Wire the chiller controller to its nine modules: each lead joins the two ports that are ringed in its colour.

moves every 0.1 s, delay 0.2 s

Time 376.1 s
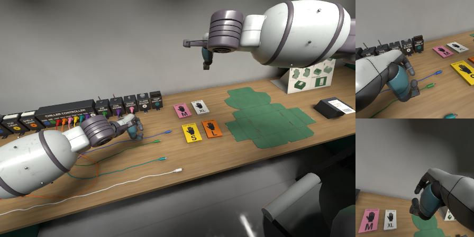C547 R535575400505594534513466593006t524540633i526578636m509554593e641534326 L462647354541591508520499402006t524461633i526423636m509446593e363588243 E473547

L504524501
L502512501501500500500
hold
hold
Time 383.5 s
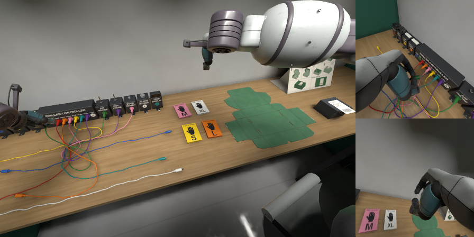C547 R535575400505594534513466593006t524540633i526578636m509554593e641534326 L352630356530582549595472488000t525457633i527429635m509444578e349577211 E473547

L459535502500489498500t502489495
L466537507498488497500e508512520
L473537514495486496500e511511532
L483535522493485495500e517512546
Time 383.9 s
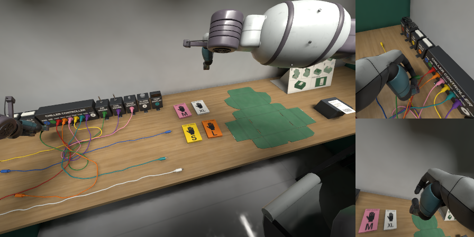C547 R535575399505594534513466593006t524540633i526578636m509554593e641534326 L335645357526580554595468503000t525456633i527430636m509444578e352582215 E473547

L490530527491485495500e521511553
L496517526492488497500
L499507520494492498500
L498499513
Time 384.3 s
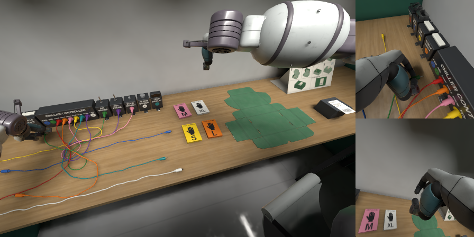C547 R535575400505594534513466593006t524540633i526578636m509554593e641534326 L327658365522584550589462524000t525456633i527430636m509444578e359587234 E473547

L498498507
L500501503t501490496i502509495
L500500502t501493497i501506497
L500500502t501495498i501505498
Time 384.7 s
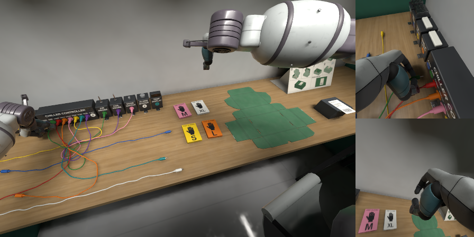C547 R535575400505594534513466593006t524540633i526578636m509554593e641534326 L326659370520585548588462530000t525456633i527430636m509444578e361586240 E473547

hold
Li501505497
hold
hold
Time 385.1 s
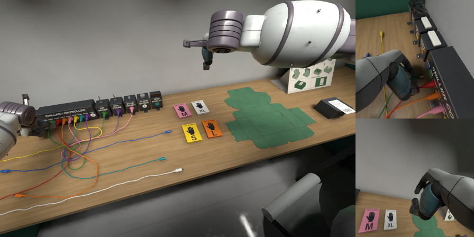C547 R535575399505594534513466593006t524540633i526578636m509554593e641534326 L326659370520585548588462530000t525457633i527429636m509444578e362586240 E473547

L498499507499501500500
L496499513
L497498515500501500500
L498500511
